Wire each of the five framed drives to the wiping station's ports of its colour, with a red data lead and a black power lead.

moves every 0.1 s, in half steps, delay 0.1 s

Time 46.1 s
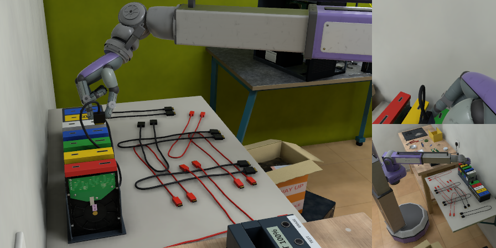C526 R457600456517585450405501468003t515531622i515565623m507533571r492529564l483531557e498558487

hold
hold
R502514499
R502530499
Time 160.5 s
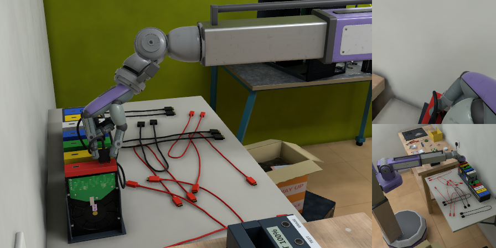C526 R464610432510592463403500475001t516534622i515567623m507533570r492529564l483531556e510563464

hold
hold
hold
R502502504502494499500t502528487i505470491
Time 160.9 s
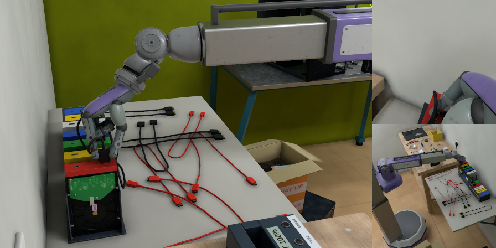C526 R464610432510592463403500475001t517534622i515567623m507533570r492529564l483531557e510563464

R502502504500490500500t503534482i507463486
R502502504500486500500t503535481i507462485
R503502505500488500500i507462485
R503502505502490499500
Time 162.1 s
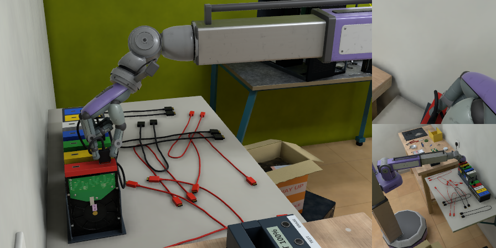C526 R464610432514593465406500465000t518534622i515566623m507533570r492529564l483531557e506563466

R504508505
hold
R502508504
hold
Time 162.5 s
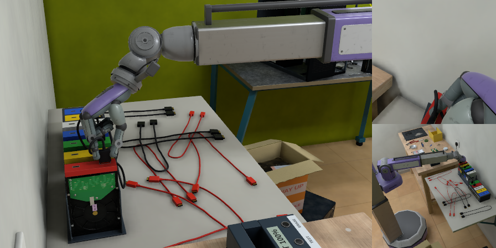C526 R464610432513592464407500464000t518535622i515567623m507533570r492529564l483531557e507564466

hold
R502508504502498499500t503538478i508459482
Rt504540476i509456480
R499510503501498497500t503540475i509456479
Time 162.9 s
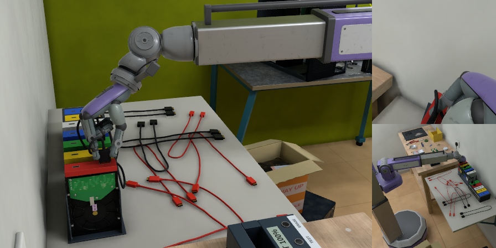C526 R464610432514593465407500463000t519535622i515567623m507533570r492529564l483531557e506564466

R499510503501496497500
R499510503
hold
R502512504502498499500
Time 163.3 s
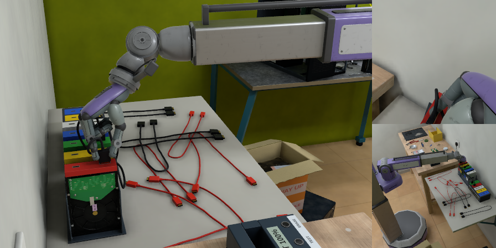C526 R464610432515592465408500462000t520536622i515567623m507533570r492529564l483531557e505564467

R504512505
R504510503501496502500
hold
R498512501502498499500
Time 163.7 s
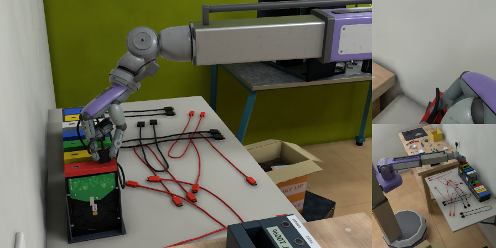C526 R464610433515592465408500460000t521537621i515569623m507533570r492529564l483531557e505564467

R496512500
R497512499502498499500
hold
R500514500
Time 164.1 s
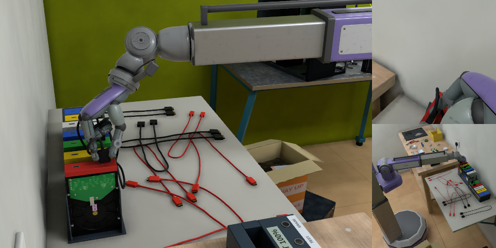C526 R464610433516593465409500459000t522537621i515568623m507533570r492529564l483531557e504564467

R503514501
hold
R501514502
hold
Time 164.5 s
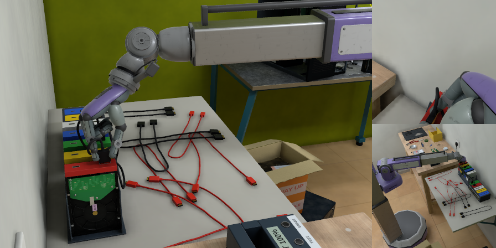C526 R464611433515593465409500459000t522537621i515569623m507533570r492529564l483531557e505564467

hold
hold
R501514502501498497500t500538476i509453478
hold
R504514503502498499500i510452478
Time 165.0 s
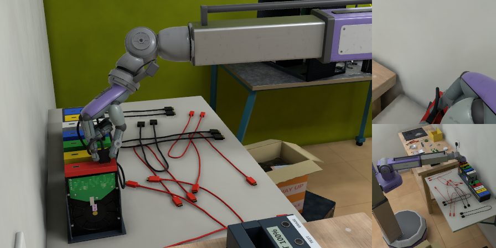C526 R464611433516592465409500458000t522538621i515569623m507533570r492529564l483531557e505564468

R505512502502498499500
hold
R503514501
R500514500
R497514499
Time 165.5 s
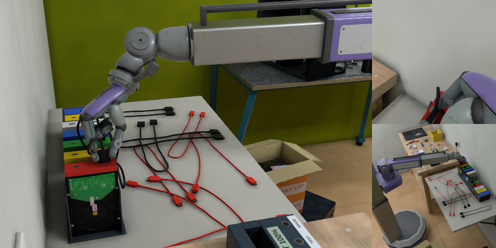C526 R464611433516592466410500457000t522539620i515570623m507533570r492529564l483531557e504564468

hold
hold
R501516502502498499500
R504516503
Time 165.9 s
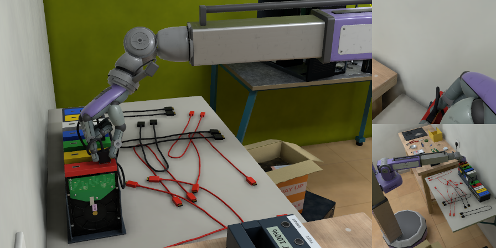C526 R464611433517592466410500457000t522539621i515570623m507533570r492529564l483531557e504565468

hold
R503516501
hold
R500516500
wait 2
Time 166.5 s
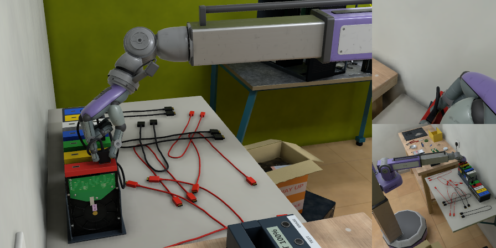C526 R464611433517592466410500456000t522539620i515570623m507533570r492529564l483531557e504565468

R503516501
R503518501502498499500t500537475i510450476
R504518503
R504518503502498499500
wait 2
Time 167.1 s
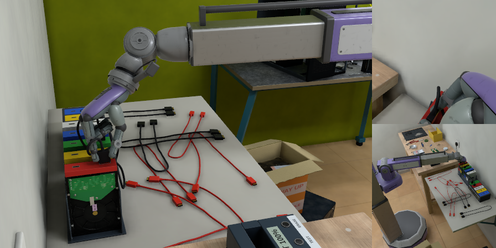C526 R464611433517592466410500456000t523540620i515571623m507533570r492529564l483531557e504565468

R502518499
R499518498
R497518499502498499500
R498518501
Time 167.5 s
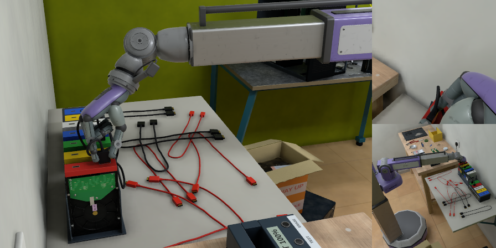C526 R464611433517592466410500455000t523540620i515571623m507533570r492529564l483531557e504565468

R501518502
R505518502
hold
R504520500
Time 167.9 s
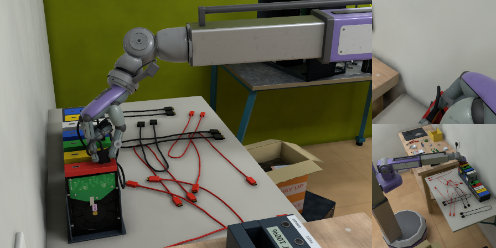C526 R464611433517592466411499455000t523540620i515571623m507533570r492529564l483531557e504565468

R502520499
R500520500
hold
hold
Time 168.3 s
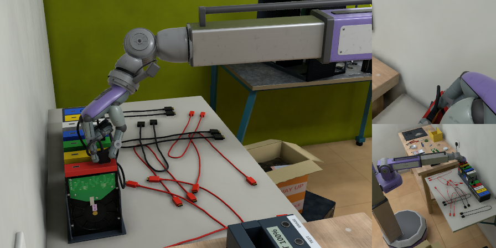C526 R464611433517592466411499455000t523540619i515571623m507533570r492529564l483531557e504565468

R501516502t499535478i510450478
R501514502t499534479i510451479
R500512504
R500512504t498533480i509452480
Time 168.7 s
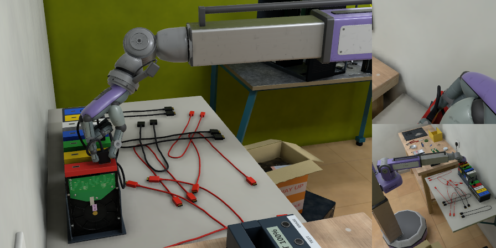C526 R464611433517592466411499455000t523540620i514571623m507533570r492529564l483531557e504565469

R501512506
R503512505
hold
R502512504502498499500
